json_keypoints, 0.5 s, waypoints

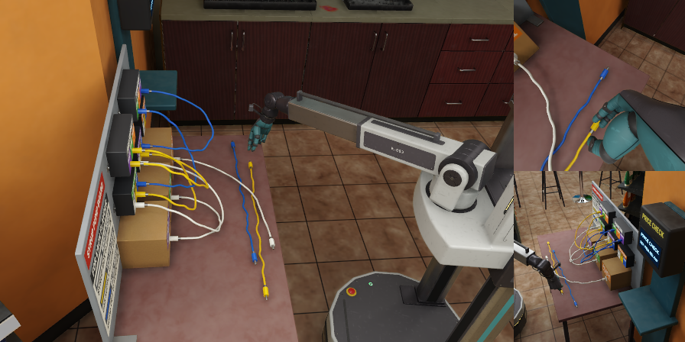R 702 -444 852, 17 68 -72, 26 -73 -63, 24, tips 15 28 122, 24 67 123, 6 67 123, -9 31 78, -18 32 70. Base. Camera 693 1097 2095, -1 -75 -66, -100 -4 6
{"arm": {"points": [682.3, -525.2, 938.4, 696.4, -428.0, 866.0, 707.9, -459.9, 838.6], "thumb": [15.1, 28.2, 121.8], "index": [23.8, 67.0, 123.1], "middle": [6.4, 66.7, 122.8], "ring": [-8.6, 31.1, 78.4], "little": [-18.2, 32.1, 69.9]}, "base": [0.0, 0.0, 0.000]}

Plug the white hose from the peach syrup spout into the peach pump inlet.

{"arm": {"points": [668.1, -518.4, 938.5, 671.8, -419.1, 867.9, 688.6, -448.6, 840.6], "thumb": [15.3, 27.7, 121.7], "index": [23.9, 67.2, 122.7], "ring": [-8.5, 30.9, 78.2], "little": [-18.0, 32.3, 70.4]}, "base": [-0.3, 0.1, 0.000]}
